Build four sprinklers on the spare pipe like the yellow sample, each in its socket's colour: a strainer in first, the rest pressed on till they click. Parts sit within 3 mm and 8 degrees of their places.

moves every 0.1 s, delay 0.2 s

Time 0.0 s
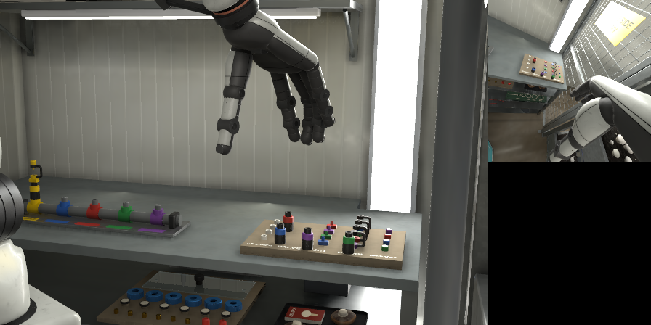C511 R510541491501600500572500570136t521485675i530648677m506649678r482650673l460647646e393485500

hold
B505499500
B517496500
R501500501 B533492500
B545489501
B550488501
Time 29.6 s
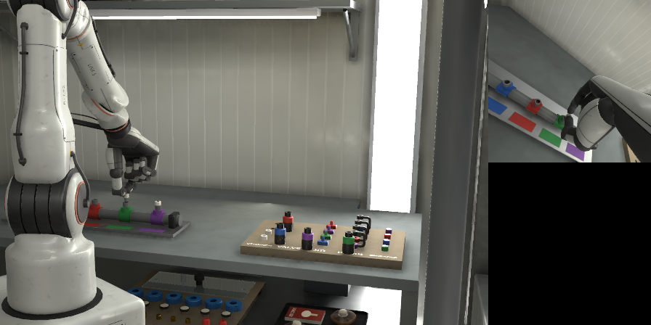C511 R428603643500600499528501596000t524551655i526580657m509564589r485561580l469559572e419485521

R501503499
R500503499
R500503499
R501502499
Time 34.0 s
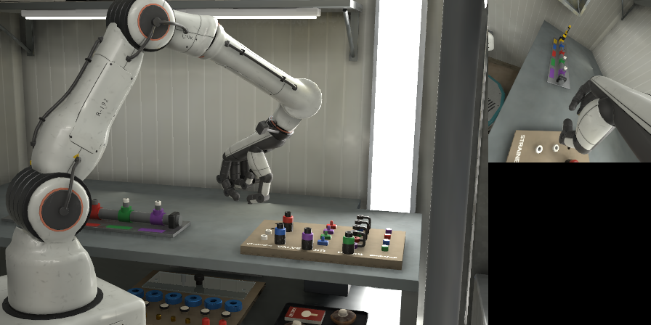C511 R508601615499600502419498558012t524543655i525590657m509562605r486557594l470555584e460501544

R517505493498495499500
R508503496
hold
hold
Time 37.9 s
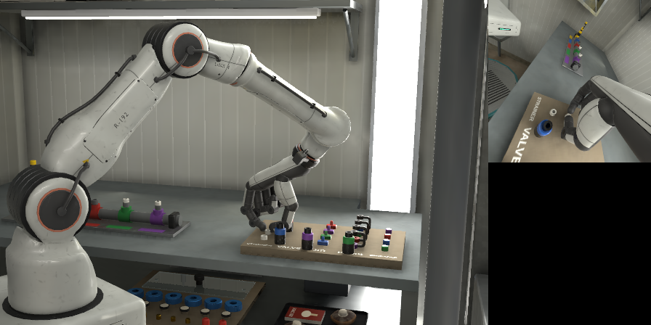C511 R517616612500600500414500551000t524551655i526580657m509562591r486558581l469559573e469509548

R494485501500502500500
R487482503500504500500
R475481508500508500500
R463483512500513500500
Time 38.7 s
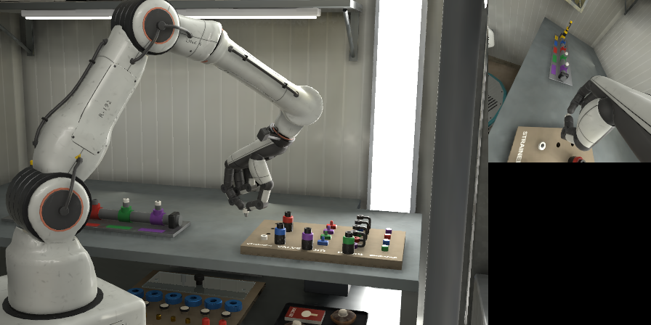C511 R498603619500600499428500570000t524551655i526580657m509564589r485560580l469559572e450495541

R444490518501520500500
R443490518501520500500
R443490517501520499500
R444490517502520499500
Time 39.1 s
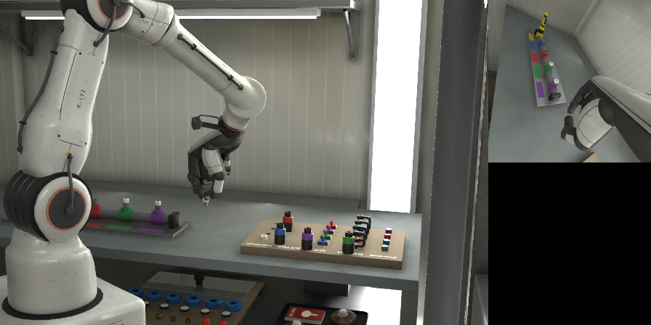C511 R474599627500600498453501588000t524552655i526580657m509564589r485560580l469559572e432488531

R450491516502518500500
R456492514501515500500
R460492513501514500500
R465493511502512500500
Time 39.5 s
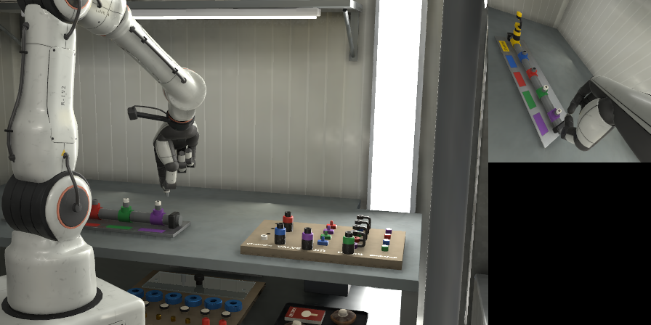C511 R451596635500600498480502598000t524552655i526580657m509564589r485560580l469559572e421485520

R470495509501510500500
R472495509501510501500
R472495509501510501500
R471496509500510500500
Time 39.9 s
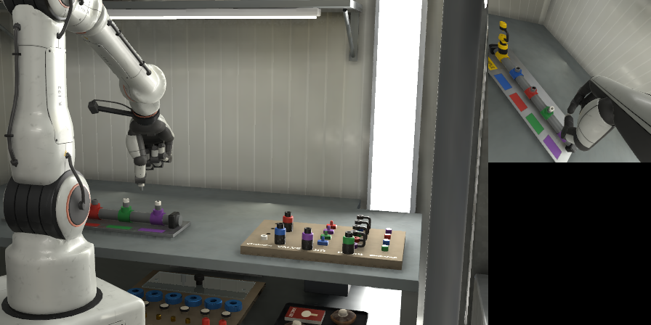C511 R436593640501600499498501600000t524552655i526580657m509564589r485560580l469559572e419485516

R471498509500510500500
R471499509501510500500
R470501510501510500500
R468506511501510501500
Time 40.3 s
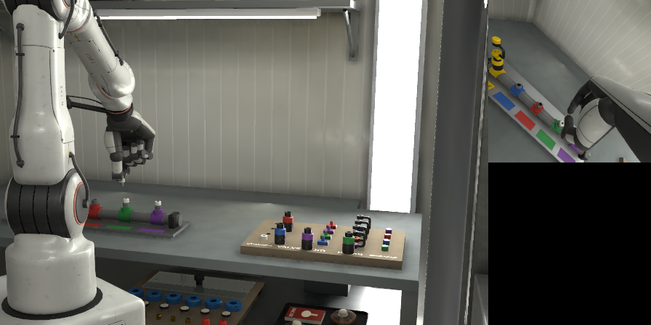C511 R423592644500600499513501599000t524552655i526580657m509564589r485560580l469559572e419485517

R471510509501508501500
R480510506501505500500
R489508503500503500500
hold
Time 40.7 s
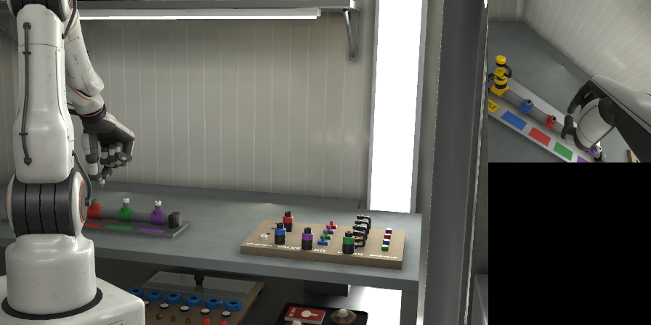C511 R410595649500600500526500597000t524552655i526580657m509564589r485560580l469559572e417486524

hold
hold
hold
hold
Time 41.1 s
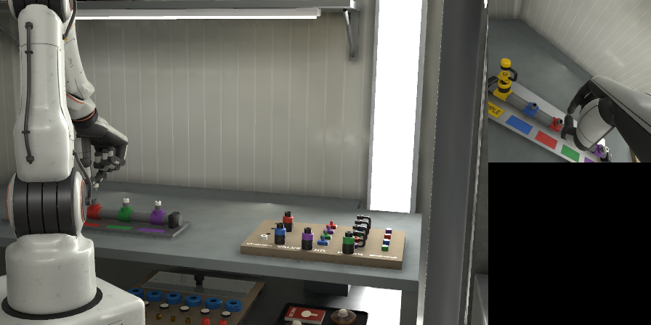C511 R408597649500600500528500596000t524552655i526580657m509564589r485560580l469559572e417486525

R501500499
hold
hold
R501499498
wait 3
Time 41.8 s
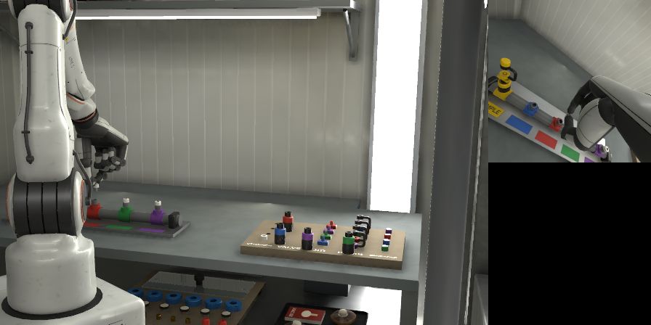C511 R408597649500600500528500596000t524552655i526580657m509564589r485560580l469559572e417486525

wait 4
R500501499
R499502499
R499503498
R499503498
R499503498
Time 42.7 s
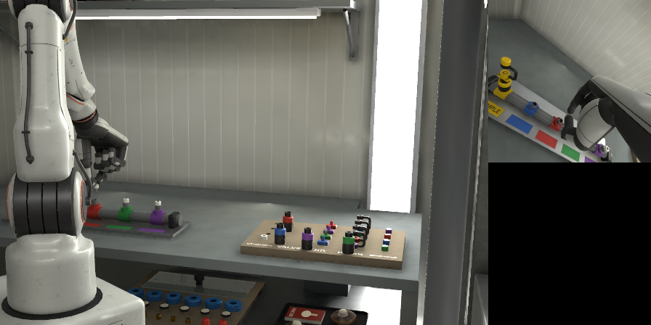C511 R408598649500600500528500596000t524552655i526580657m509564589r485560580l469559572e417486525

R499503498
R500503498
R500504499
R500504500
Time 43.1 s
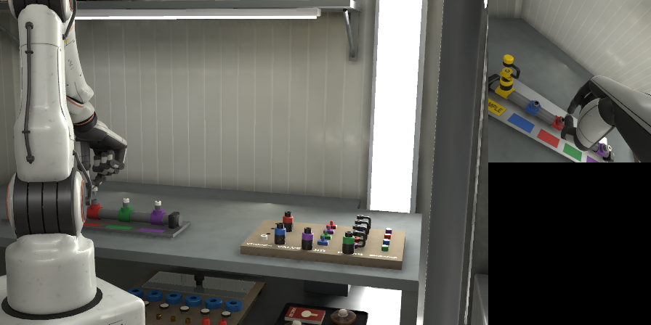C511 R407600649500600500528500596000t524552655i526580657m509564589r485560580l469559572e417486526

R501504499
R501504499
R501504499
R500504499
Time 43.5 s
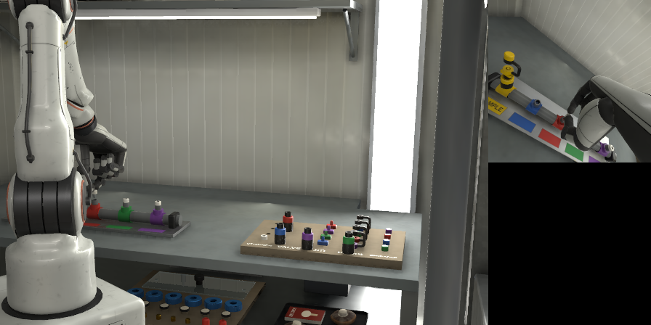C511 R407602649500600500528500596000t524552655i526580657m509564589r485560580l469559572e417486527

R500504499
R501504499
R501503499
R501503499
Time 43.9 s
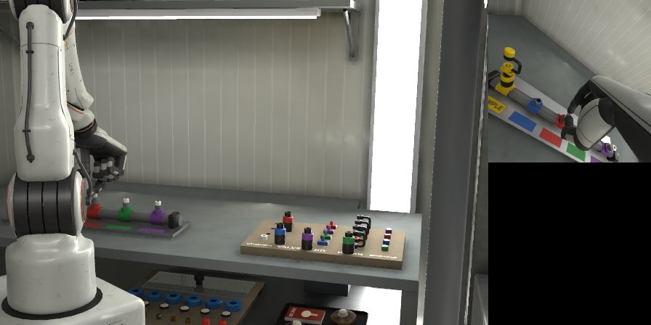C511 R407604649500600500528500596000t524552655i526580657m509564589r485560580l469559572e416486528

R501503499
hold
hold
R501500499t500505498i501495497
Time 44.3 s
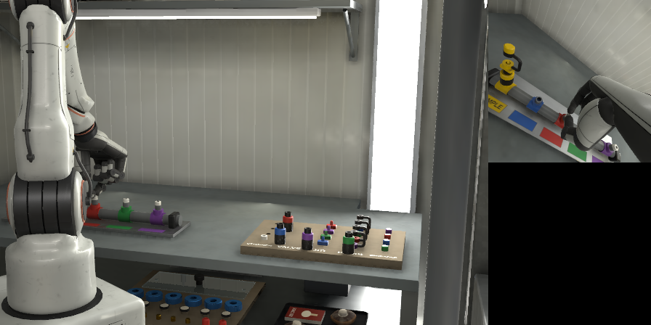C511 R407605649500600500528500596000t524551655i526580657m509564589r485560580l469559572e416486528

Rt500501500i500499500
Rt500499500i500501500
R500499499t500498500i500502500
Rt500497500i500503500
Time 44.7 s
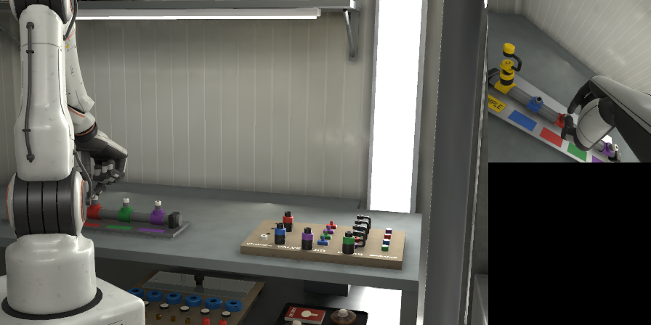C511 R407605648500600500528500596000t524551655i526580657m509564589r485560580l469559572e416486528

Rt500494500i499507500m500498505r500498503l500499502
R501499499t500496500m500499508r500497509l500499505
Ri499504499m499500508r500500507l501496506
R501497499m499500508r500499504l501498507
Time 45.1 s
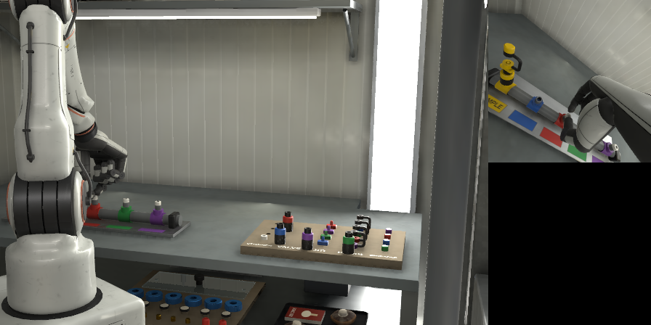C511 R407605648500600500528500596008t524546655i525587657m509563594r486558584l469558575e416486528

R500495499m500500503r500500503l500500504
R500493499i500499500m500500503r500500503l500501504
R501491499t501498500i500502500m500500503r500500503
R507487496r500500503
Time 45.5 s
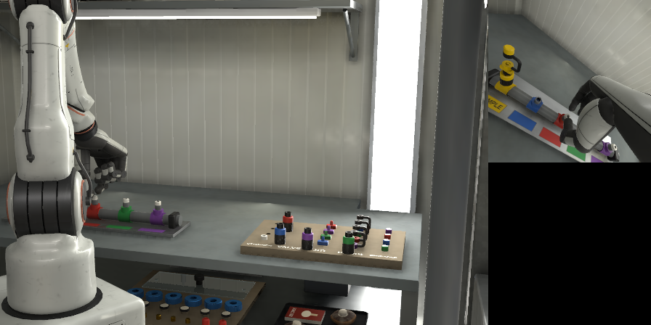C511 R407604648500600500528500596009t524545655i525588657m509563600r486558590l469557582e417486527

R516484492500499500500t500498500m500500503l501499501
R530486486500498500500r500499502l501499501
R542491481500497500500m500499502
R547496479500496501500
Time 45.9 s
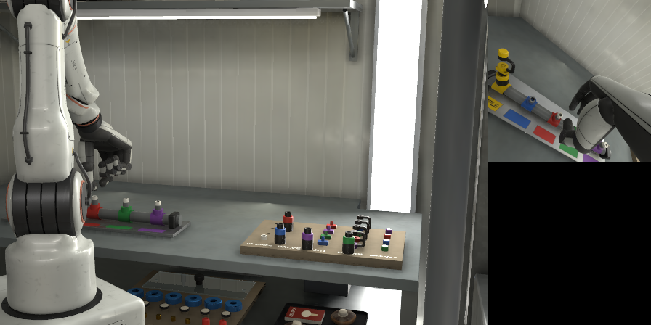C511 R415598645500600500526500597012t525543655i525591657m509562604r486557593l469556584e418485521

R547499478500496500500
R545501479499497499500
R545501479499497500500
R544501480500497500500
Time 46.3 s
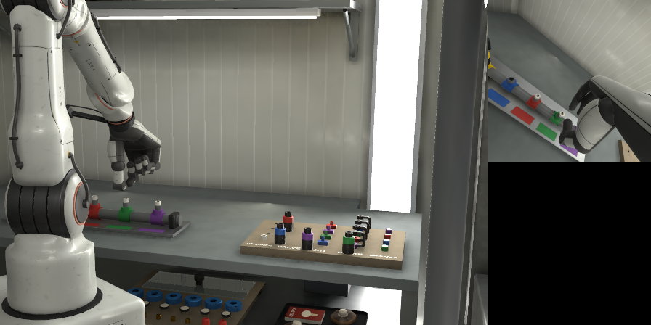C511 R435597636500600500521500598012t524543655i525591657m509562605r486557594l470556584e418485512

R545502479500496499500
R546501479499496499500
R547501479499497499500
R552502477500496499500
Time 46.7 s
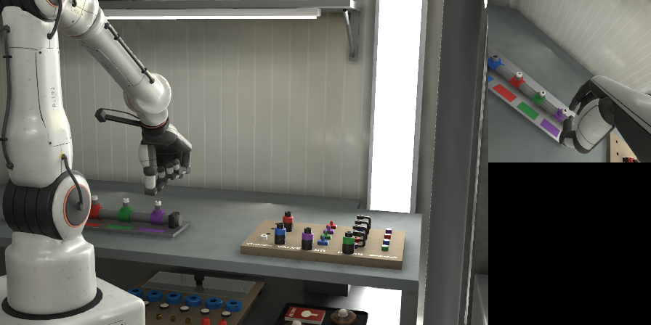C511 R455598627499600500516500599012t524543655i525591657m509562605r486557594l470556584e417485511

R557502474500495499500
R560502473499495499500
R559503473499496499500
R559504473499496499500
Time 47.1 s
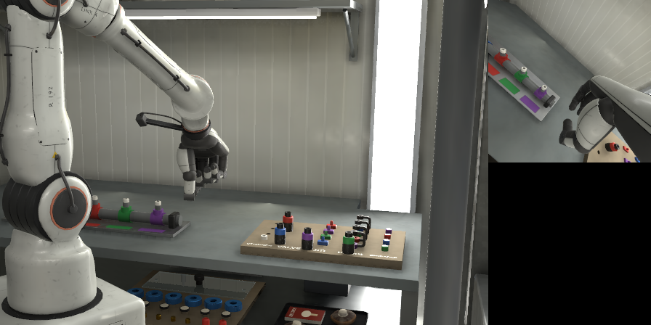C511 R479599617499600501509499600012t524543655i525591657m509562605r486557594l470556584e420485516

R557504474499496499500
R552505477499496499500
R544506480499497499500
R532506485499498499500
